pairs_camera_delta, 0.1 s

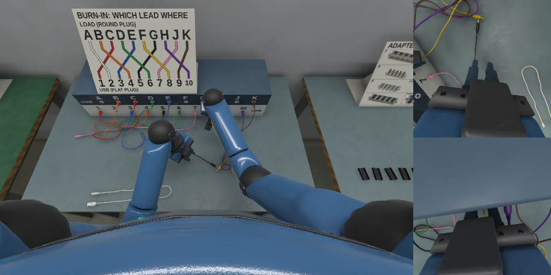R 22 -115 905, 0 10 100, 100 0 0, 26. L -69 68 744, 26 36 89, -54 82 -18, 21. Base. Head 0 62. Camera 803, 0 -47 -88

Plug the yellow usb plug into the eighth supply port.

R: position x=+2 y=+3 z=-22 rotation rx=-0.1 ry=+0.0 rz=+0.0 | base forward=+0 left=+0 turn_left=+0.0 | head pan=-0.1 tilt=+0.0
